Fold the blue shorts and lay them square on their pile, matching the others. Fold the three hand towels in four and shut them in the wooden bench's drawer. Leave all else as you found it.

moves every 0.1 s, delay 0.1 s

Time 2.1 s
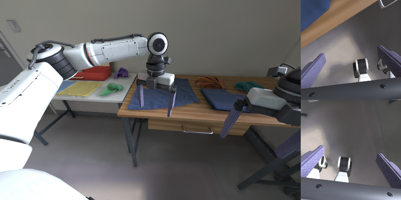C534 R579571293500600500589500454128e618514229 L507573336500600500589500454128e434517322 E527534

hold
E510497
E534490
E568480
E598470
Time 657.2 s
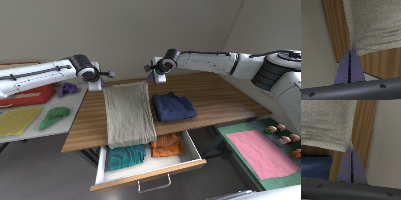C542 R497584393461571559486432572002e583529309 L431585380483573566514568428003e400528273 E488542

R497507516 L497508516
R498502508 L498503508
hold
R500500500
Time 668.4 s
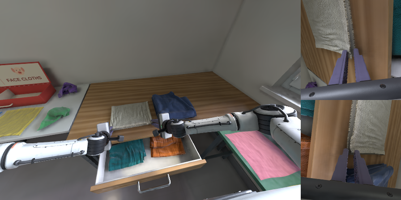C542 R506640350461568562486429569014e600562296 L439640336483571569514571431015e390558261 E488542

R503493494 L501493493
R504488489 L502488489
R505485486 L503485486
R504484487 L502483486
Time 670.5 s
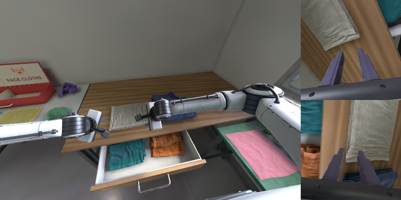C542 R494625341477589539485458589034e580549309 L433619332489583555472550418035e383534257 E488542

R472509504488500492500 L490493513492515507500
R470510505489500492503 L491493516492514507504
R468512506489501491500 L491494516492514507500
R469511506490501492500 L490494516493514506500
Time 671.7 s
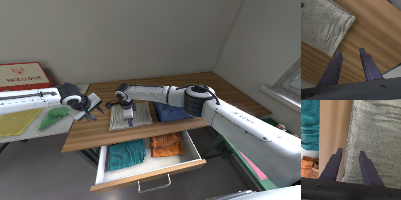C542 R471632344498599511481489598041e540551307 L426614343492591540436526427043e387527262 E488542

R499509500500500500495
R499515500
R499518501500499500493
R499519500
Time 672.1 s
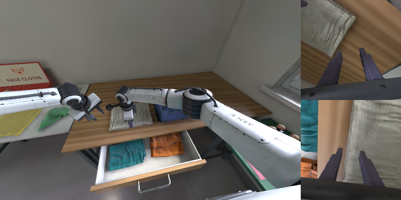C542 R471638344498599511480489597034e539554306 L426614343492591540436526427043e387527262 E488542

R499518500e496506496
R499514500
R500509500
R500505500
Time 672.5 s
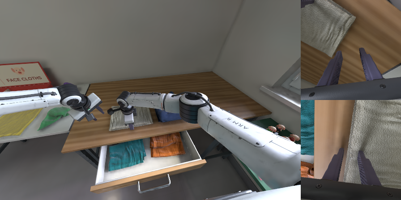C541 R471644344498599511480489597034e537557305 L426614343492591540436526427043e387527262 E488542

hold
hold
R500504501499500500494
R500504503499500500488
R500504503
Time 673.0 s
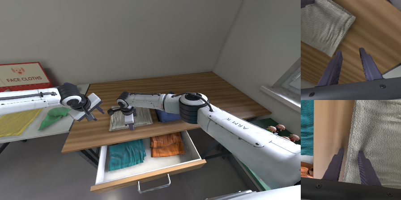C541 R471644345498599511480489597034e536557305 L426614343492591540436526427043e387527262 E488542

R500504503499500500482
R500504502499500500500
R500505502499500500494
R500505503
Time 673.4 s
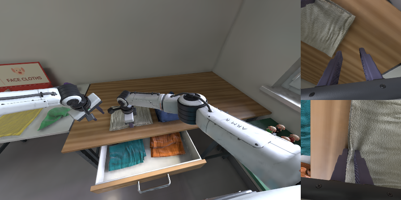C541 R470643347497599511480489597012e535557304 L426614343492591540436526427043e387527262 E488542

R501505503499500499496
R501506503
R501506503500500500500
R501506503
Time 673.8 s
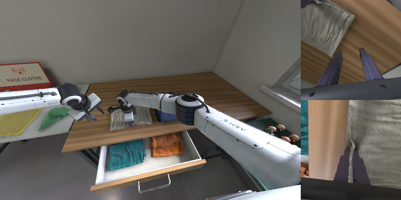C541 R470644348498599510480490597009e534557304 L426614343492591540436526427043e387527262 E488542

hold
hold
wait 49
R502505500
R502501499
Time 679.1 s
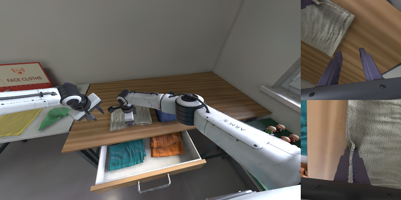C541 R470643348497599511480489597009e534557304 L426614343492591540436526427043e387527262 E488542

R503497497
R503497498
R501499499
hold
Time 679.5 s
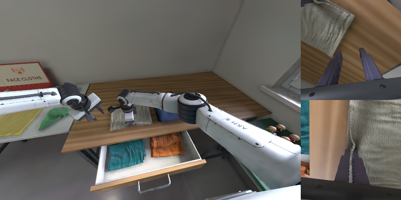C542 R470642347497599511480489597007e535556304 L426614343492591540436526427043e387527262 E488542

hold
hold
R501500495 L504502505499503501500
R502500489 L507504511499507503500
R504499483 L511506516499510504500e516500516
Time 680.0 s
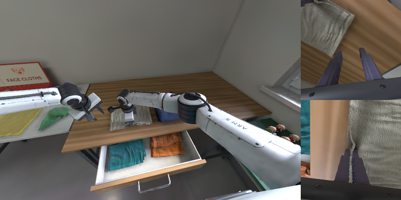C541 R471642346498599510480489597007e538556305 L427615345492592539434525429043e389527264 E488542

R504499478 L513507520498511504500
R505499477 L514507522498512505500
R505499478499501499500e510495504 L514508521498513505500
R504499479e508495503 L515508520498513505500
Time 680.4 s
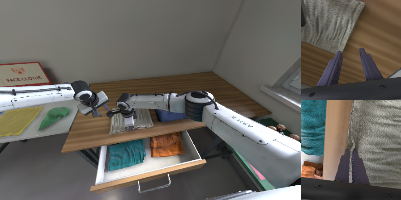C542 R472642336498599511480489597007e544555307 L433618353492592538421518441043e398529272 E488542

R503499481 L517509518498513505500
R503500483 L520509516499511504500
R503500486 L521510513499509503500
R502500489 L522510511499508503500
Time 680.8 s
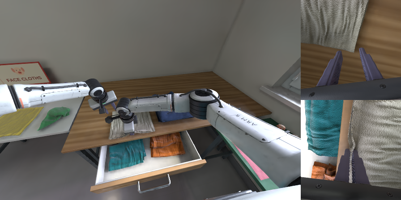C542 R474641329498599510481490598007e547555308 L441622361493593536411511456043e408533278 E488542

R502500491 L523511509500507503500
R502500492 L524510507500507503500
R502500493 L524510506499507503500
R501500494 L524510506499507503500e524506508
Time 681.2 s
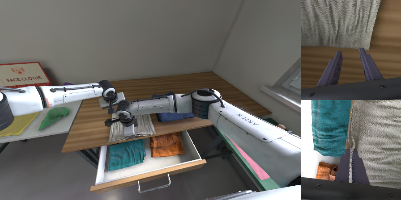C542 R475641325498599510481490598007e548555308 L451626364493593536406506466043e418537283 E488542

R501501495 L525511505500507502500
R501501494 L524510505500507502500
R501500494 L523510505499507502500
R501500495 L519508504499505502500
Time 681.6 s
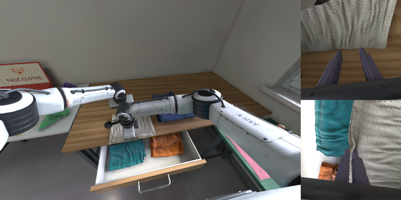C542 R475641322498599510481490598007e549556308 L461631367493593535403502476043e428541285 E488542

R501500497 L513505503500503502500
R500500498 L506502502
L502501501500501500500
hold
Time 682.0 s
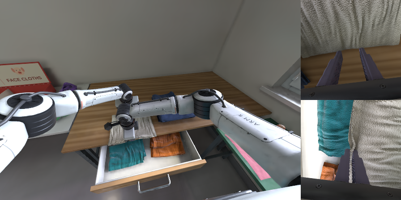C542 R475641321498599510481490598007e549556308 L466633368493593535402500481043e432543286 E488542

L500500500
L500500500
L500503501
L500507502
L501511502
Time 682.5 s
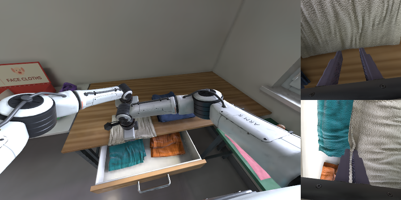C542 R475641321498599510481490598007e549556308 L466634368493593535402500481043e433544286 E488542

L501514502501500500500
L501515502
L500514501
L500511500
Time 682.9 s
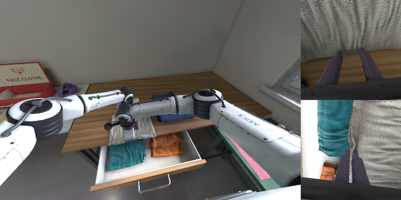C542 R475641321498599510481490598007e549556308 L467640369493593536402500481043e435549286 E488542

L500508500
hold
L500503500
hold
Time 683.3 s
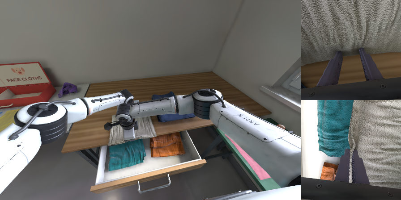C541 R475641321498599510481490598007e549556308 L467642369493593536402500481043e436550286 E488542

R500500500
L499503500500500499495
hold
hold
hold
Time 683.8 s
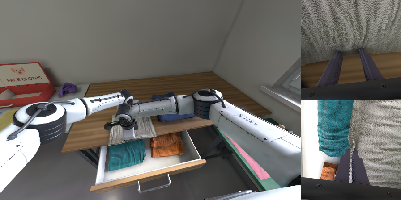C541 R475641321498599510481490598007e549556308 L467642369494593536402501481043e435550286 E488542

hold
hold
L500503500499499500494
hold
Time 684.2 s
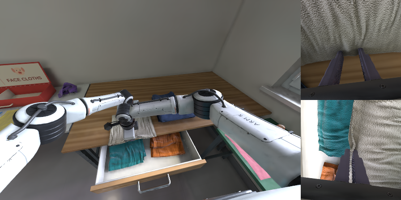C541 R475641321498599510481490598007e549556308 L466642369493593536402501480032e436550286 E488542

L500503499500500500500
hold
L500503499500500500494
hold
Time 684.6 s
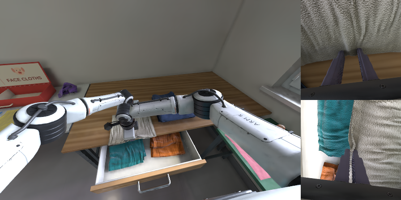C541 R475641321498599510481490598007e549556308 L466642369493593536402500481026e435550286 E488542

hold
hold
L500503500499500500493
hold
hold
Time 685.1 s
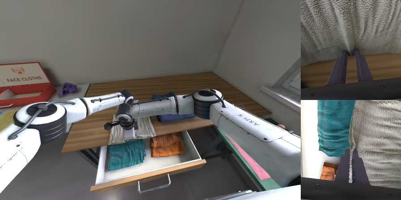C541 R475641321498599510481490598007e549556308 L466642369493593536402500481020e436550286 E488542

hold
L500503499500500500494
hold
hold
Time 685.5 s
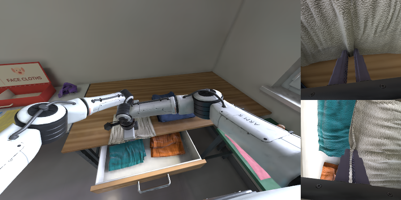C541 R475641321498599510481490598007e549556308 L467642369493593536402500481015e436550286 E488542

hold
L500503500500500500494
hold
hold
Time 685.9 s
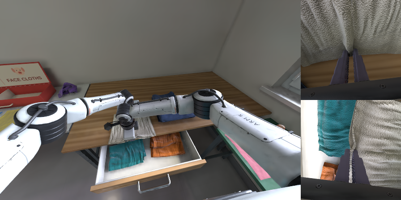C541 R475641321498599510481490598007e549556308 L467642369493593536402500481011e436550286 E488542

hold
L499503499499500500494
L499503499499500500494
L499504500500500500495
L499503500500500500495
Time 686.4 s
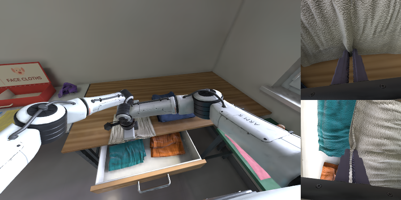C541 R475641321498599510481490598007e549556308 L467642369493593536402500481009e436550286 E488542

hold
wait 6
R500500500
R500497500 L499499499
R500493500 L499494499
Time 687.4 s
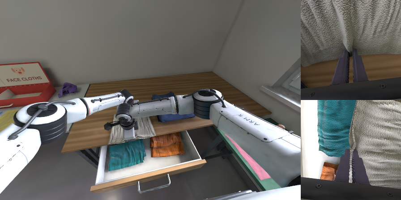C541 R475641321498599510481490598007e549555308 L467642369493593536402500481009e435550286 E488542

R500490500 L500489499e497489502
R500489500 L500486499
L500490499
R500498500
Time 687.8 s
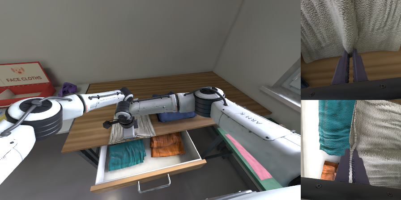C542 R475637321498599510481490598007e550553309 L467637369493593536402500481009e433545286 E488542

hold
hold
R500491500 L500491500499500500500
R501482500 L500482499
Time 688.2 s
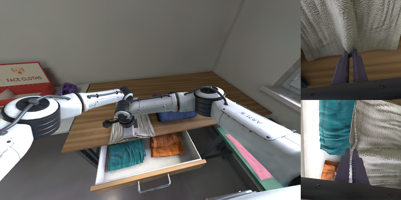C542 R475635321498600510481490598007e550553309 L467636368493593535402500481009e433545286 E488542

R501472500 L499472499498500500500
R501467499e505480504 L499466498497500500500
R501464498500499500500 L500463497496499499500
R502463496500498500500 L500463496497499499500
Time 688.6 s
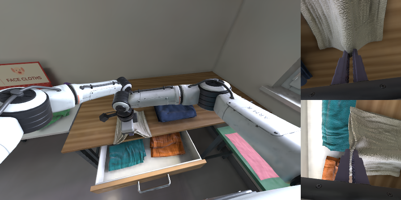C542 R476622321498599510480490597007e552545311 L466622368494595532402500480009e431537286 E488542

R504463495500498500500 L501464495497499500500e498477499
R505464494500498500500 L502464493497498500500
R508469491500496500500 L503468489497495499500
R511474489500493500500 L502473486497492499500
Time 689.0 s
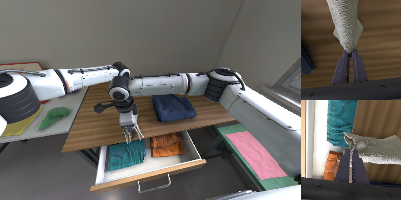C542 R478606318497599510476489596007e555538312 L467606364493596528403500476009e429528285 E488542

R516479488499489500500 L502479482496489499500
R521484486499486499500 L503484479496486499500
R525487486500485499500 L503488476497485499500
R527489485500485500500e529492499 L502490474497484498500e493486496
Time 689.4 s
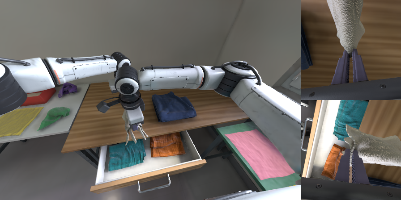C542 R487599312495599510458489590007e565534312 L468599355491597522409501458009e426522284 E488542

R529492484499485500500 L503491472497484498500e494486496
R530494485499485499500 L504494471496484499500e495490496
R529497487499485499500 L505497471496484499500e496493497
R528498489500484500500 L506498473497484498500e496493497
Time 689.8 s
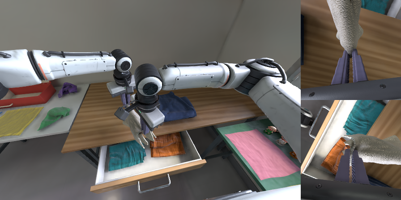C542 R499596306493599508439489578007e578533310 L470596343489598515421500438008e423517282 E488542

R527500489499485500500 L507500472497485499500e498494498
R526500490498485500500 L508500472497485499500e498495498
R525500492498485499500 L510500472497484498500e500495499
R525501493498485499500 L510501472496484498500
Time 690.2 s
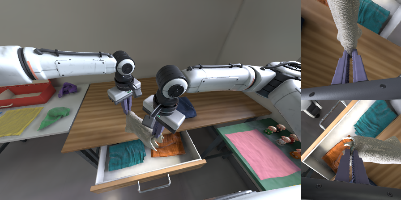C542 R511596301491600505422490562006e591534306 L474596331488599509437500422008e422514281 E488542

R526501493498485500500 L511501471496484499500
R526501493498485500500 L513500471497484499500
R526501493498485499500 L515500471497484499500
R525501493498485499500 L514501471497484499500e503495499
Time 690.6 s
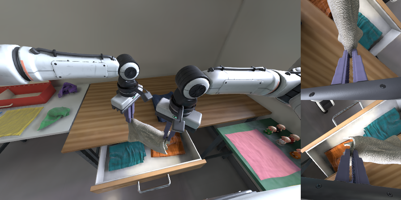C542 R522596298491600500410492543006e603535300 L479596318489599502457497410008e422513281 E488542

R525501493498485500500 L515501470497484498500e504493499
R525501492497485500500 L517501470497484498500
R526501492497485500500 L519501469496485499500
R526502492496486500500 L520502469495486500500
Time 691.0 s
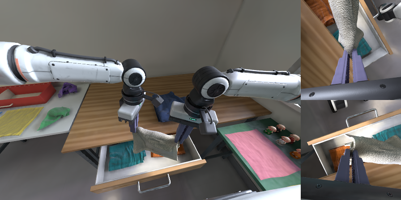C542 R533596295491599494403492522006e614536292 L486597305492600495478494403008e425511281 E488542

R525503492496487501500 L521503469495486501500
R523503492496488501500 L522504468495487501500e516498503
R523504492496488500500 L523504469495487500500e516499503
R523505492496488500500 L524505470496487500500e516500503
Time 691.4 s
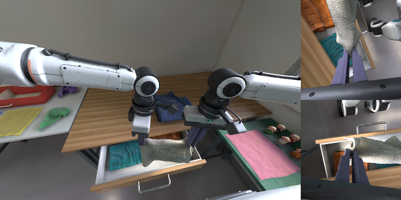C542 R544598291491599487400492504006e622537283 L496598291492599487497487401008e431511282 E488542

R523506491495488500500 L525506471495487500500e516502503
R524508490495488501500 L525507471495488500500
R524510489496489501500 L525510473495489500500
R524512486496491500500 L525512474495491500500
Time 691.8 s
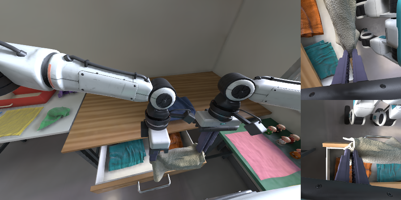C542 R554601287493597479401490487006e629538274 L507601279494598479514480403008e439512284 E488542

R524516483496495499500 L525516477495494499500
R523520481496499499500 L522520480496498499500
R517526485496500499500 L516527486496499499500e517518504
R509531492497500499500 L509532493e512518503
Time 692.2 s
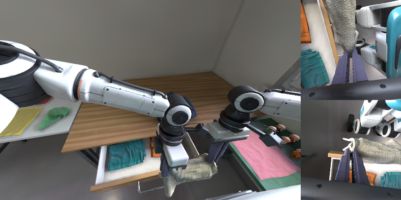C541 R563610280495596472402490483006e633538265 L516611270496596473519474405008e448519286 E488542

R502533503501500500500 L503533504501500499500e509515502
R498532513505500501500 L498531513504500500500
R496525524508500501500 L495525524507499501500
R494519533509500501500 L493519533509499502500
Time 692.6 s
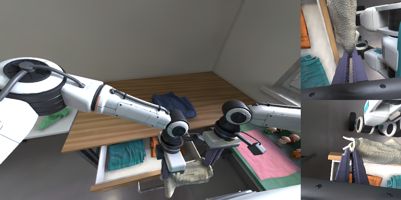C541 R563623285494597477402490483006e632541267 L516624275496597478519479404008e451525286 E488542

R492517536510500502500 L493517536510500502500
R492518535511500503500 L493518535511500502500e500511501
R493519535512500503500e496503507 L493519535512500502500e497521502
R494518534512500502500e495502508 L493518534512499503500e498519501
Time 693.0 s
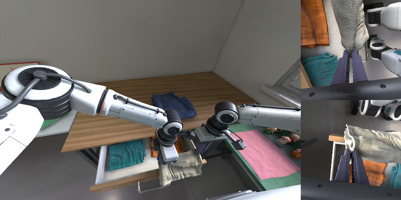C542 R560631300491599492402489481006e630544271 L513631291493599493519494402008e451530287 E488542

R495514527510500501500 L495514527510499502500e500515501
R496510518506500501500 L496510518507500501500e499512501
R498505510504500501500e499504501 L498505510504500501500e498508500
Re501499499
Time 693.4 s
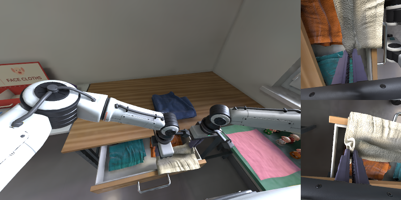C542 R558636309489599502403490480006e628545273 L511636299491600502519504402008e451536287 E488542

L500499500502500500500
hold
hold
R499502504502500501500 L499502505502500501500
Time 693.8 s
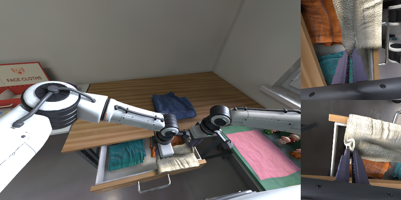C542 R558636309489599503403490480006e629545273 L511637299491600504519505402008e451536287 E488542

R498505509503500501500 L498505511504500501500
R496508514505500501500e498502503 L496508515506500501500e499509500
R495509519507500502500e496506504 L495509519507499502500e498514499
R495510520508500502500e497506504 L495510521508499502500e500511498
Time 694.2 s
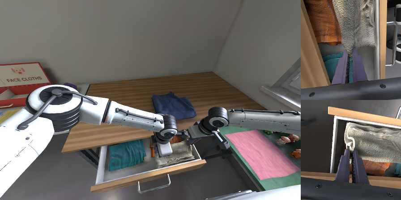C542 R557640315487599510403489479006e628547274 L510640305489599511520513403008e451540287 E488542

R495510520508500502500 L496510520508500502500e500511499
R495509520508500502500 L495509520509500502500e500513499
R496510520508500502500 L495510520509500502500e499512498
R497511520509500502500 L496511521510500502500e502511498
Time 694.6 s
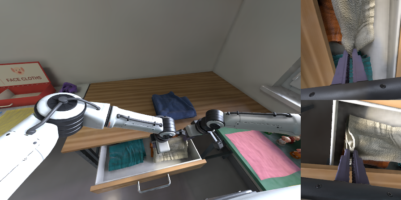C542 R555644323484596522403489478006e626549276 L508644314486597522519524405008e451545286 E488542

R496512519510500502500 L496512520510500502500e501516497
R497513518510500501500 L497513518510500502500e500520496
R497513517510500501500 L497513517511500502500e500521495
R497515515510500502500 L497515515511500502500e501523494
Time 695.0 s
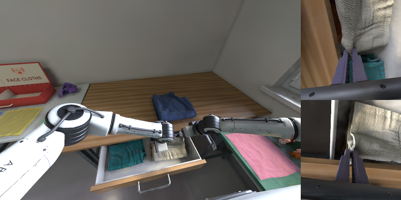C542 R553650331482592535403491476006e624553277 L506650322483592536518538409008e452554285 E488542

R497516514510500502500 L498516514511500502500e503523493
R498517512510500502500 L498518512510500502500e504523492
R498517511509500502500 L498518509509500502500e502525490
R499514508506500502500 L498514507507501501500e501521492
